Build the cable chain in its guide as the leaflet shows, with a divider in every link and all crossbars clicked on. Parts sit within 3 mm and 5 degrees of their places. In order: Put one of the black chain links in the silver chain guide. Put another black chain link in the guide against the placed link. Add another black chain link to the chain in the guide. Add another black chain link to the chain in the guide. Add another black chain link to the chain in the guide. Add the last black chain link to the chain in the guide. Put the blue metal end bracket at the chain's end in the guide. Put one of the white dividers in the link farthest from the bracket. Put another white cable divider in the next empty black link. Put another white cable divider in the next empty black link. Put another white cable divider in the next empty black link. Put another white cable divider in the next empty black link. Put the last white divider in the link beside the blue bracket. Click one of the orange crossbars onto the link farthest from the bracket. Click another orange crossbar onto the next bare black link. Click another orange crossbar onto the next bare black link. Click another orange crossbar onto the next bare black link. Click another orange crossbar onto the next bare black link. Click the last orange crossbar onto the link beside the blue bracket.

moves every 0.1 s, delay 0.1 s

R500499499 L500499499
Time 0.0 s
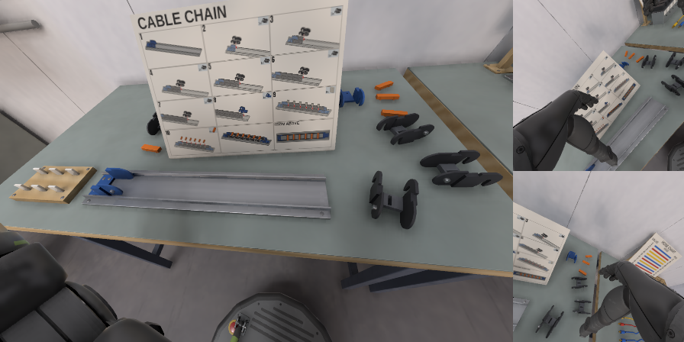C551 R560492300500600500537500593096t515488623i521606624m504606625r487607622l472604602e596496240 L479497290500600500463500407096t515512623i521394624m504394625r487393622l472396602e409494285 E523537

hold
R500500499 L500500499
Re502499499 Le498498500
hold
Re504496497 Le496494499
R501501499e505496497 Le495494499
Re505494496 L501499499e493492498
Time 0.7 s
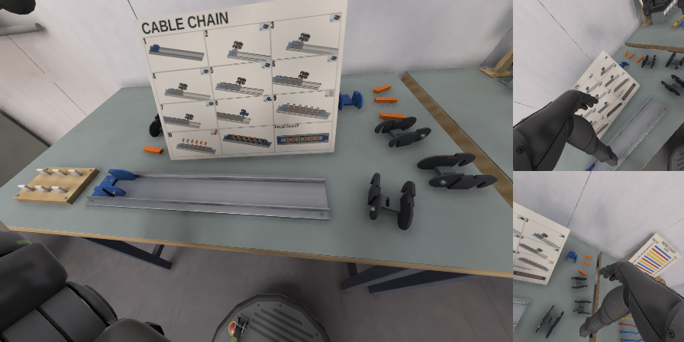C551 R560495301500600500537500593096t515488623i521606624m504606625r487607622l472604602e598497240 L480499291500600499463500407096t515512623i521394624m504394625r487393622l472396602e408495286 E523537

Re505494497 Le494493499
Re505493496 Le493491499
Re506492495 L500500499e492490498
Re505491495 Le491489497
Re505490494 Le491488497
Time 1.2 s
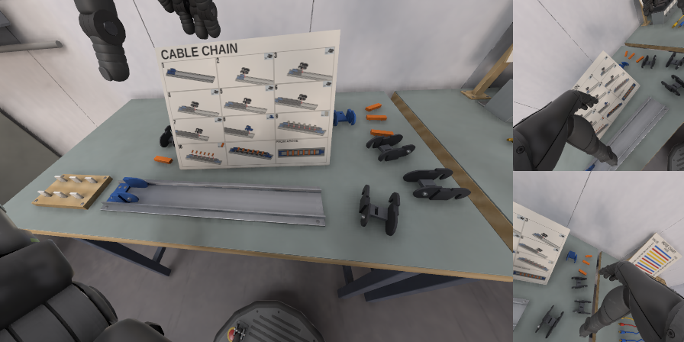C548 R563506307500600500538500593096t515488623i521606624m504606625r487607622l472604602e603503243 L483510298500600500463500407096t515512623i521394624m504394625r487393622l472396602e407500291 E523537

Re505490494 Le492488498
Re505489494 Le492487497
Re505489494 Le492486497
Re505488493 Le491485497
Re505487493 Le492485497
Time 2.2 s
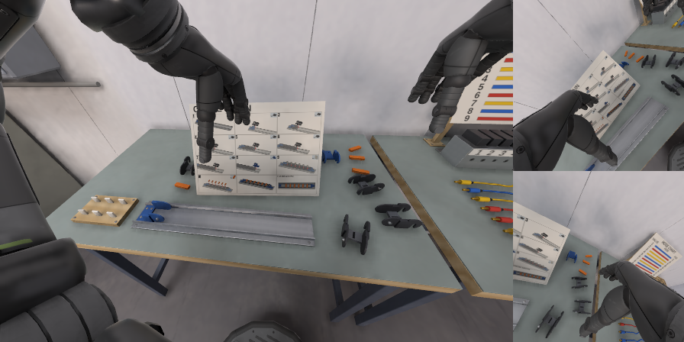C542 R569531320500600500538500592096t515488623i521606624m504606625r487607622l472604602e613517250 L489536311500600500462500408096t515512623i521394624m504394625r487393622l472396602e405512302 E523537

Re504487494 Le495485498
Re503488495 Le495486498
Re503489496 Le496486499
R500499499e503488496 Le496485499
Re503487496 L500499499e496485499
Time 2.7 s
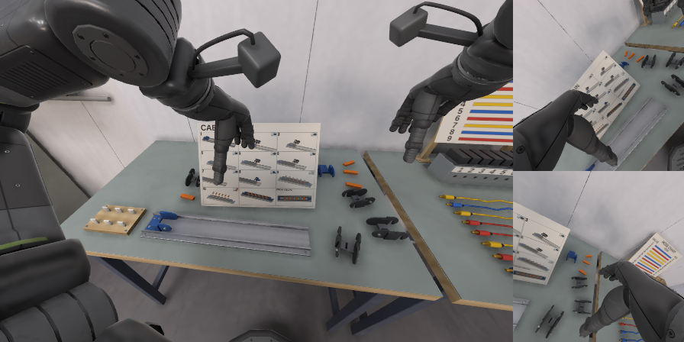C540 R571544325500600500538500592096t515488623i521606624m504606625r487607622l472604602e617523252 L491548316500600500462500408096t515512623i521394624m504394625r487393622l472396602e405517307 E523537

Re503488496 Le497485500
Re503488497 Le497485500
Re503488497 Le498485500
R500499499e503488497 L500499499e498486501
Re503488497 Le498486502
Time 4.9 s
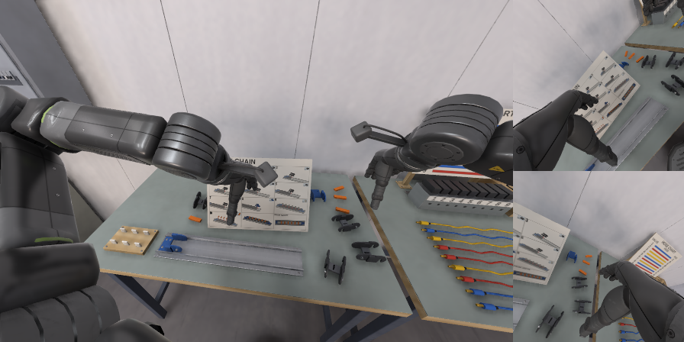C537 R573573331500600500538500592096t515488623i521606624m504606625r487607622l472604602e623537255 L493577322500600500462500407096t515512623i521394624m504394625r487393622l472396602e405527314 E523537

E439529
E419539
E419539
E441528
hold
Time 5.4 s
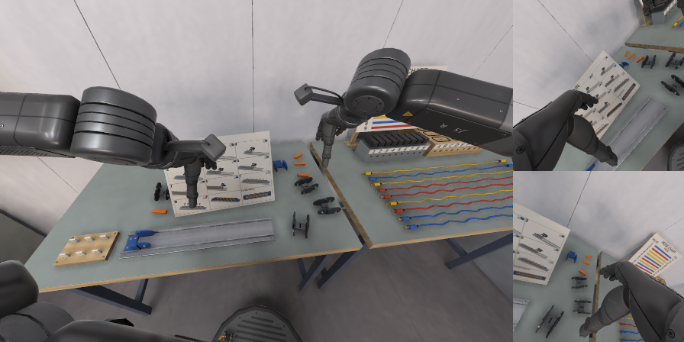C545 R541570348500600500510500600096t515488623i521606624m504606625r487607622l472604602e610534290 L466574317500600500490500400096t515512623i521394624m504394625r487393622l472396602e385525284 E506545

hold
hold
hold
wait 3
Li499500500m500504500
Li498500500m500524497r500516501l500505502
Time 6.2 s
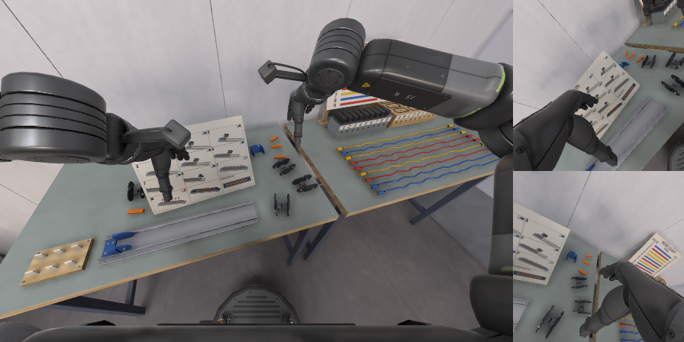C548 R527569352500600500499500600096t515488623i521606624m504606625r487607622l472604602e602533302 L457573313500600500502500400096t515512623i521394624m504394625r487393622l472396602e379523271 E500548

Li496500500m501551480r500543492l502529507
Li495500500m502555456r502562465l506558491
Lm502535456r503549448l507559463
Lm501513473r503523457l505534455
Ll501508466
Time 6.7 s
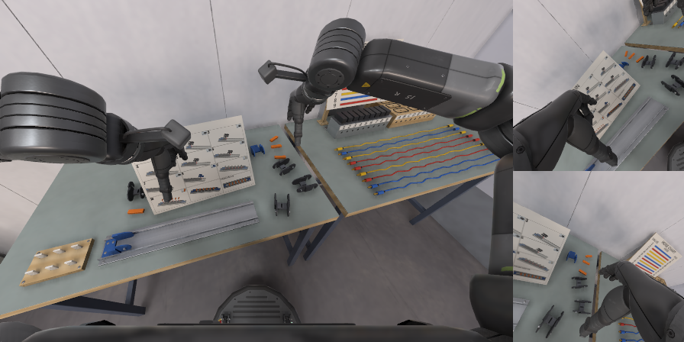C548 R527569352500600500499500600096t515488623i521606624m504606625r487607622l472604602e602533302 L457573313500600500502500400072t515512623i516396624m506455582r490459580l479460583e379523271 E500548

Lm500501495r500500495l500500489
L501500499t500499500i500502500r500499496l500499495
L506503501500502500500t500495501i500505501
L511507503500504500500t500495501i500505500r500500497
L519513506500507500500t500494502i500499500
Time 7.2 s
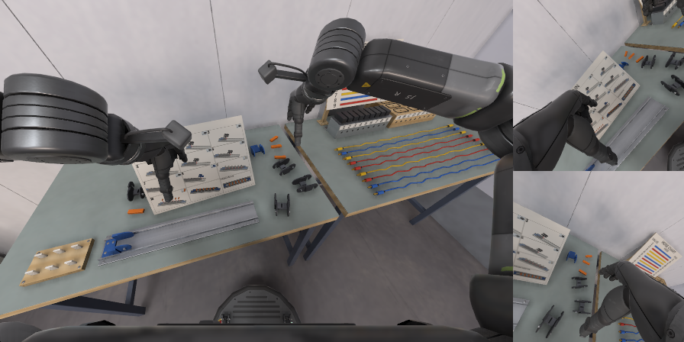C548 R527569352500600500499500600096t515488623i521606624m504606625r487607622l472604602e602533303 L457573313500600500501500400067t515510623i515401626m506456575r490460567l478461560e380523272 E500548

L526518509500511500500t500486503i500507501m500500498r500500498l501500498
L532523512500515500500t500497500i500497498m501500500r499500500l501500500e518503528
R501499499 L536526514501519500500t500493501i500503501m500500499l500500499e519505529
L538527514501523499500t500507498i500493498m500500501r500500501l500500501
L538528513500524499500t500498500i500503500
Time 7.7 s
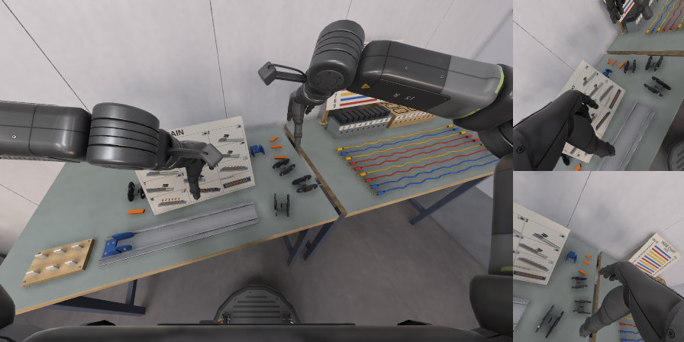C548 R527569352500600500499500600096t515488623i521606624m504606625r487607622l472604602e602533302 L471584319499600499479499402055t515501625i515405626m507456574r490460566l479461559e387525284 E500548

L536526512500525499500t500487501i500516501m500500498r500499498l500500498
L535525513501526499500t501473501i501526500m500500497r500500497l501500497
L534525513501526499500t501476500i501521498m500500497r500500497e519514520
L534525513501526499500t499514498i499478496m500500502r500500502l500500502e522512520
L534524513501526499500t499513499i498482499m500500502r500500502l500500502
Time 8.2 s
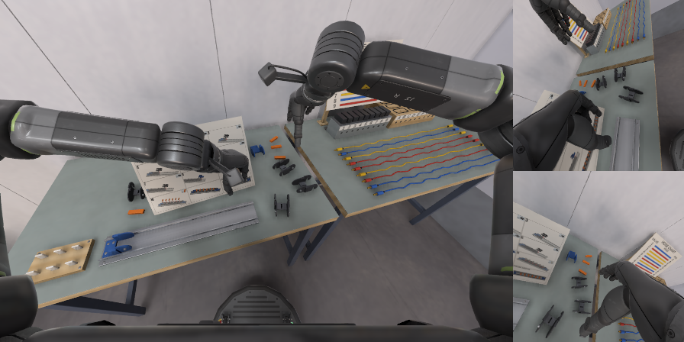C548 R527569352500600500499500600096t515488623i521606624m504606625r487607622l472604602e602533302 L491600327500600499435499424019t516478626i516432627m506456571r490460563l479461557e400534299 E500548

L534524513501526499500t499496498i499503498m500500502r500500502
L534525513501526499500t500489498i500514498m500500501r500500501l500500501
L534526513501526499500t500497499i500504499
L534527513501525500500t500510499i500489499
L534528513500524499500t500516500i500484500
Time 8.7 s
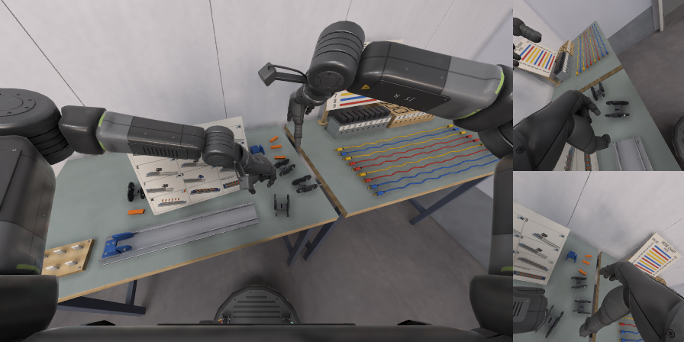C548 R527569352500600500499500600096t515488623i521606624m504606625r487607622l472604602e602533302 L507612333500600500410499457027t515482624i515424626m506456574r490460566l478461559e412540307 E500548

L533529513500522499500t500517500i500483500
L529530512501519499500
L524528509501516499500
L519526507501513500500
L512522504501509500500
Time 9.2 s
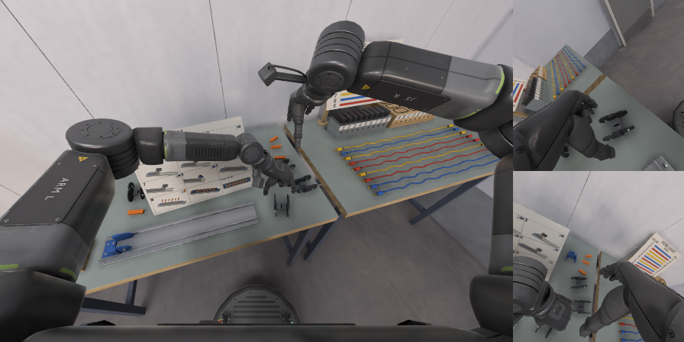C548 R527569352500600500499500600096t515488623i521606624m504606625r487607622l472604602e602533302 L524629340500600499400500495059t515503624i515403626m506456574r490460566l478461560e431561314 E500548

L507517502501506499500
L502511500501503499500
L500507499
L499503499
L499501499500500500500e503499501
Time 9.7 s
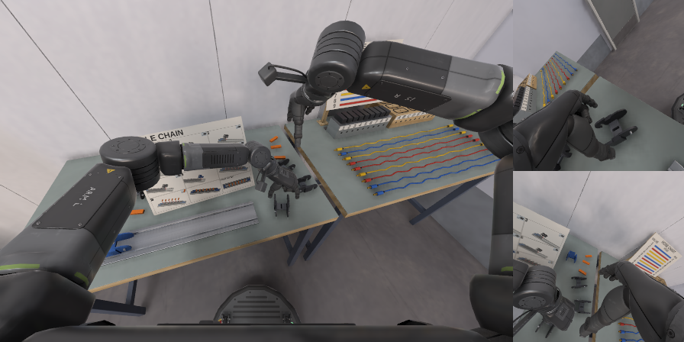C548 R527569352500600500499500600096t515488623i521606624m504606625r487607622l472604602e602533302 L527637341500600500400500503059t515504624i515403626m506456574r490460566l478461560e435567314 E500548

hold
hold
hold
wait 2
L498498499
L498497498
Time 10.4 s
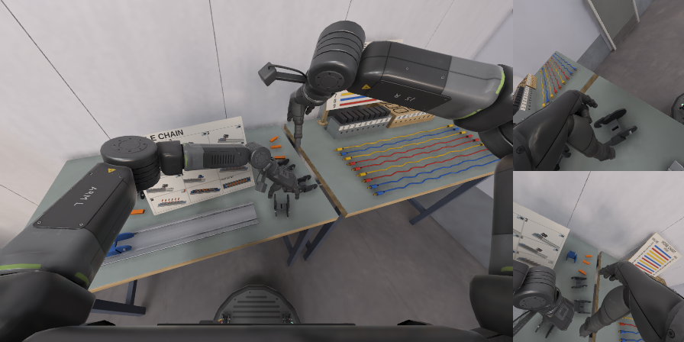C548 R527569352500600500499500600096t515488623i521606624m504606625r487607622l472604602e602533302 L526637341500600500400500503059t515504624i515403626m506456574r490460566l478461560e435566314 E500548

hold
hold
hold
L499507500t500496500i500503500
L498514501t500495500i500504500
L498518500t500495500
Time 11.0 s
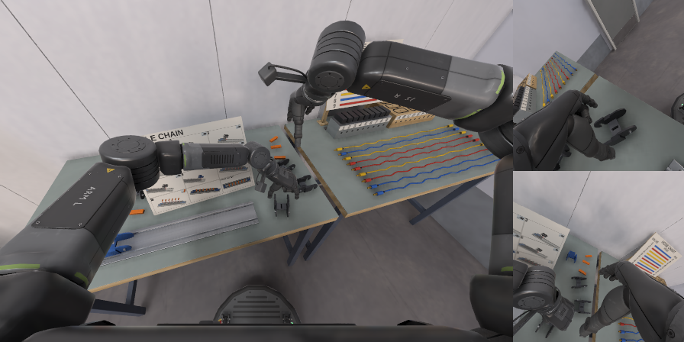C548 R527569352500600500499500600096t515488623i521606624m504606625r487607622l472604602e602533302 L526638341500600500400500503058t515503624i515403626m506456574r490460566l478461560e435566314 E500548

L498518500t500495500i500503500
L499516499t500495500i500503500
L499512499t500495500i500503500
L500507499t500495500i500503500
L499504499t500496500i500503500
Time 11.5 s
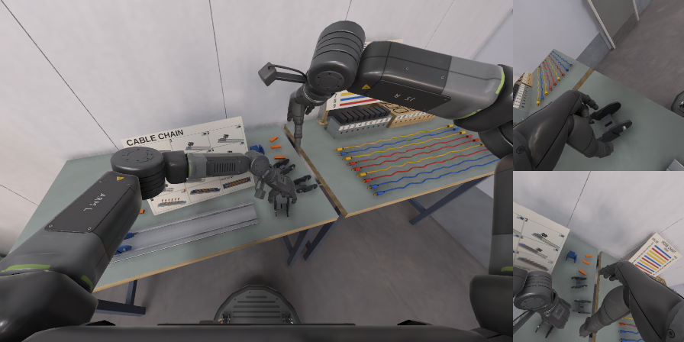C548 R527569352500600500499500600096t515488623i521606624m504606625r487607622l472604602e602533302 L526647342500600500400500503047t515495624i515409626m506456574r490460566l478461560e436573313 E500548

L499502499t500496500i500503500
Lt500496500i500503500
Lt500496500i500503500
Lt500496500i500503500
Li500503500
Lt500497500i500503500
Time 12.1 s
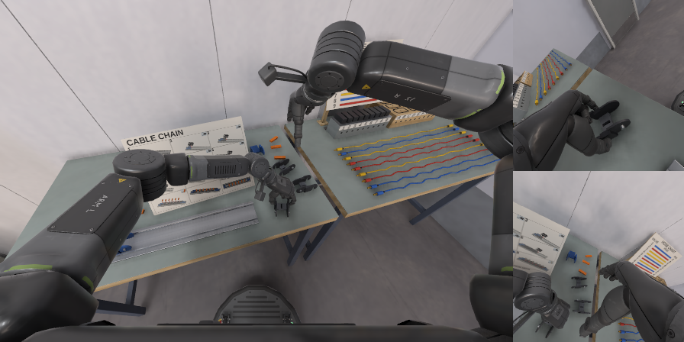C548 R527569352500600500499500600096t515488623i521606624m504606625r487607622l472604602e602533302 L526648342500600500400500503037t515488624i515414626m506456574r490460566l478461560e437574312 E500548

Lt500497500i500503500
Lt500496500i500504500
Lt501484498i501517499m500500498r500500497l501500498
Lt502472494i503529495m500500497
Lt503468492i504532493m500500497r500500497l501500497
L499498499t503466491i504533492m500500497r500500497l501500497
L499495499i503533492m500500497r500500497
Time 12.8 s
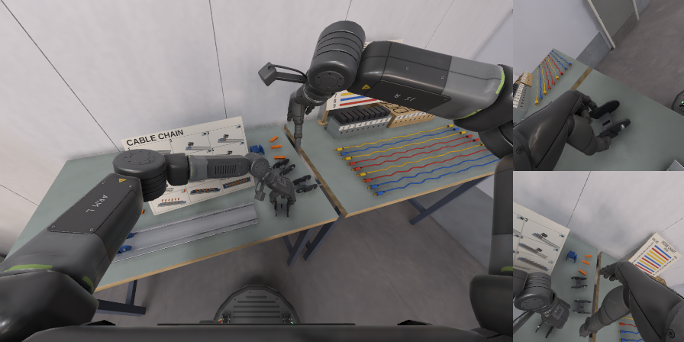C548 R527569352500600500499500600096t515488623i521606624m504606625r487607622l472604602e602533302 L526648342500600500400500503032t515484624i516418626m506456571r490460563l479461557e437574312 E500548

L499492499m500500497r500500497l500500498
L500488499m500500497r500500497l500500498e499491502
L499484499e499488503
L499477499m500500497r500499497l500499498e497486503
L499472499e496485503
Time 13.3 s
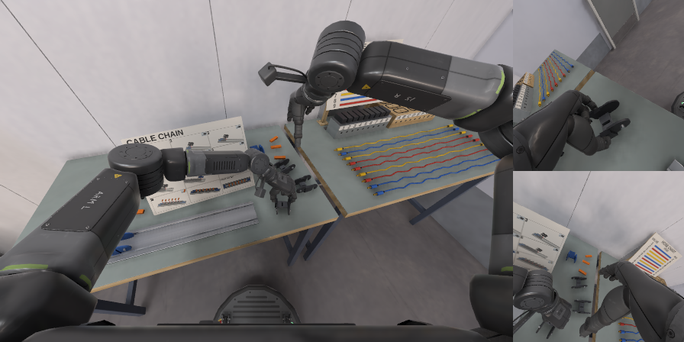C548 R527569352500600500499500600096t515488623i521606624m504606625r487607622l472604602e602533302 L526643342500600500400500503032t515484624i515418626m506456567r490460559l479461554e436570313 E500548

L499470499m500500497l500499498e496484503
L499473499e497486502
L499479499m500499498r499499499l500499499e499488502
L499486499
hold
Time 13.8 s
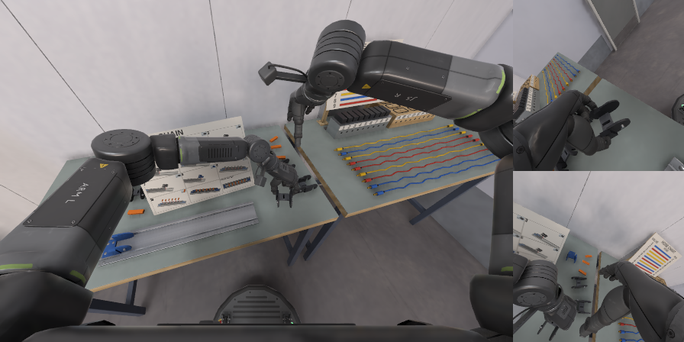C548 R527569352500600500499500600096t515488623i521606624m504606625r487607622l472604602e602533302 L526630342500600500400500503033t515484624i515418626m506456563r490459557l478459551e434562314 E500548

Lr500499499
hold
hold
L492498497500499500500
L482498494500496500500
L470497491500493500500
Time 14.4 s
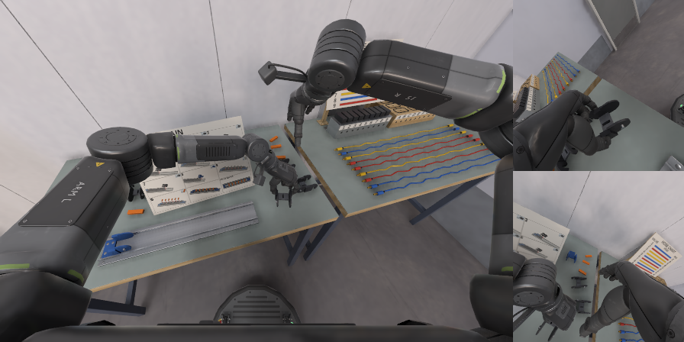C548 R527569352500600500499500600096t515488623i521606624m504606625r487607622l472604602e602533302 L524629341500600500400500502033t515484624i515418626m506455563r490458556l478459551e432561314 E500548

L462497488500490500500
L452496486500485500500e455480487
L445496484500481500500e451476482
L444496483499479500500e450478477
L445496482499478500500
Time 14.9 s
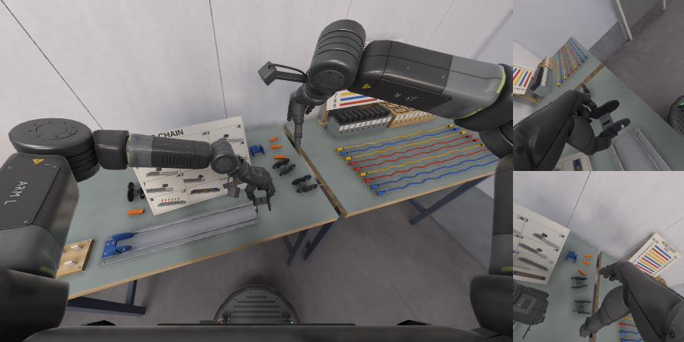C548 R527569352500600500499500600096t515488623i521606624m504606625r487607622l472604602e602533302 L501628335500600500403500477033t515484624i515418626m506455563r490458556l478459551e412553308 E500548

L447496483499477500500
L449496484499476500500
L449497485499475500500
L449497485500474500500
L450497485500474501500
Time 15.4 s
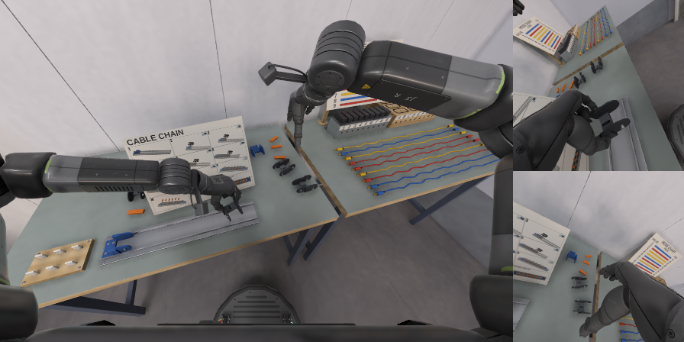C548 R527569352500600500499500600096t515488623i521606624m504606625r487607622l472604602e602533302 L472627326501600500424501435033t515484624i515418626m506455563r490458556l478459551e383553285 E500548

L451497485499475501500
L451496485499474501500
L451496485500474500500e477500452
L451497485500475500500
L450497485499475500500
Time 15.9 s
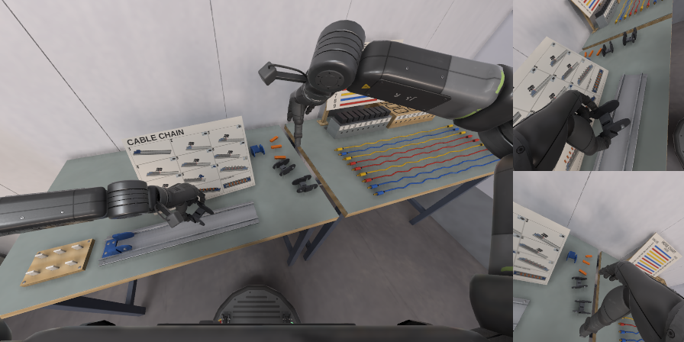C548 R527569352500600500499500600096t515488623i521606624m504606625r487607622l472604602e602533302 L449625319501600500457500410033t515484625i515418626m506455563r490458556l478459551e371555265 E500548

L450497485499475501500
L449496484500476501500
L448497484500477501500
L448498484499478500500
L450501485499480500500
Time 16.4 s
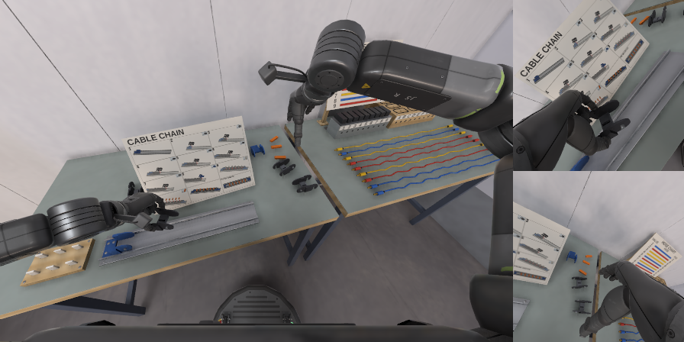C548 R527569352500600500499500600096t515488623i521606624m504606625r487607622l472604602e603533303 L419624310502600499503499400033t515484625i515418626m506455563r490458556l478459551e365554232 E500548

L452503486500482501500
Re500499500 L459507488500486501500e504500467
L467510490500489500500
L479512494500493500500
L488513496500495501500
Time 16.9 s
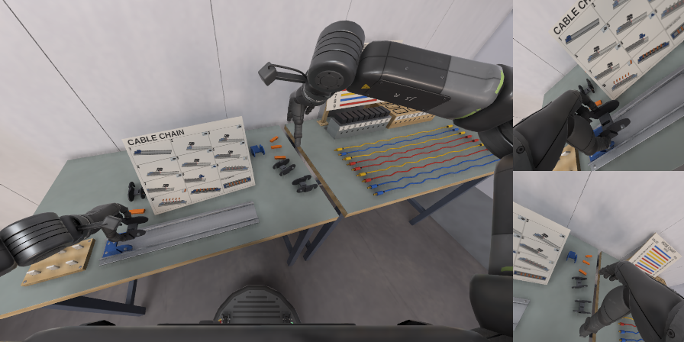C548 R527569352500600500499500600096t515488623i521606624m504606625r487607622l472604602e603533303 L400628305502600500526499403033t515484625i515418626m506455563r490458556l478459551e367553218 E500548

L496510499
L500507500
L501503500500500500500
hold
hold
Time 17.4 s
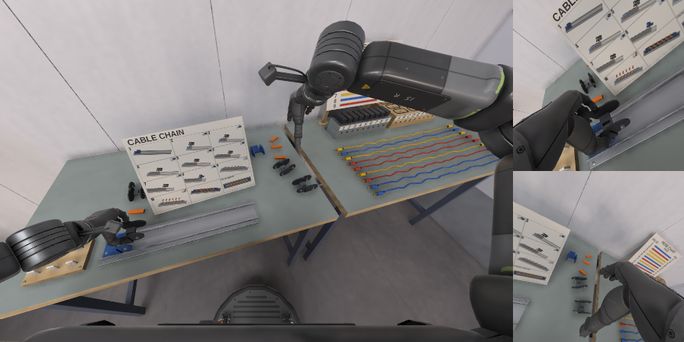C548 R527569352500600500499500600096t515488623i521606624m504606625r487607622l472604602e603533303 L398633304501600500529499404033t515484625i515418626m506455563r490458556l478459551e367553218 E500548

L501499500
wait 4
L502499500
L503499500
hold
hold
